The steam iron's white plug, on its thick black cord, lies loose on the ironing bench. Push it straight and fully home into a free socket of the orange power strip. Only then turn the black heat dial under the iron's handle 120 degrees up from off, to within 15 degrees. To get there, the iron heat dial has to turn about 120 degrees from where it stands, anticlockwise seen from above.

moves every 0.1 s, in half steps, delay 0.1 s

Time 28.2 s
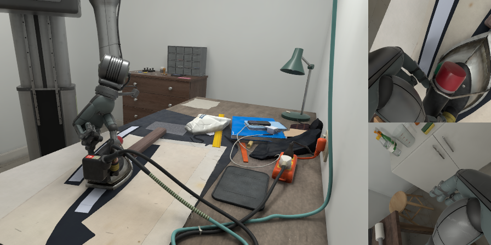C518 R264518324571539441429541443114t518487647i525624648m505625649r485625645l467623622e209490448 L446577404531574441583448479038t519482648i517406649m507446574r488448567l474450560e427534505

Lt499508500m500501507r500503507l501502506
Li500496500m500500507r501505506l501503507
Lt500501500m500500507r500502506l501501504
Lm500501506r500501505l500500502
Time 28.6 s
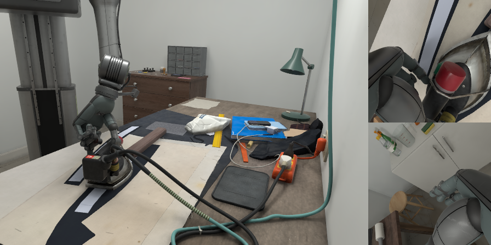C518 R264518324571539441429541443114t518487647i525624648m505625649r485625645l467623622e209490448 L446577404531574441583448479049t518490648i518398649m507447583r488453574l474453567e427534505

Li500501500m500501505r500499504l500500502
hold
hold
L501498504499504502500l501500501
L500498506499508504500l501500501
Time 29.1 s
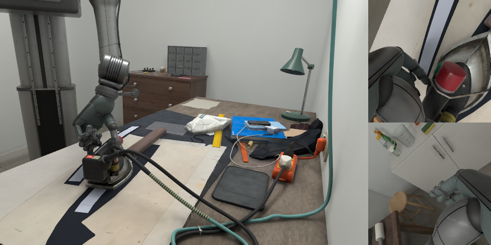C518 R264518324571539441429541443114t518487647i525624648m505625649r485625645l467623622e209490448 L446577404531574441583448479048t518489648i518399649m507448588r488452578l474453569e427534505

L500498508502514506500
L503500510501518504500l500501501
L503500510501522504500
L503500510501524504500
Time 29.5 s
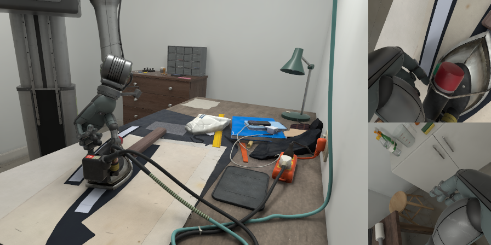C518 R264518324571539441429541443114t518487647i525624648m505625649r485625645l467623622e209490448 L446577405525575439582450472048t518489648i518399649m507448588r488452578l474453570e431534505

L505498509501526502500
L507498510501526502500
L509498510500528500500
L509500508500522500500
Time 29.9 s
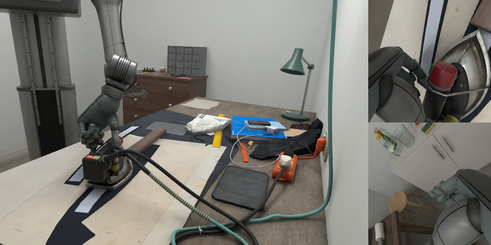C518 R264518324571539441429541443114t518487647i525624648m505625649r485625645l467623622e209490448 L446577406516575436578451461048t518489648i518399649m507448588r488452578l474454571e435533505

L506500506500516500500
hold
hold
L501498502
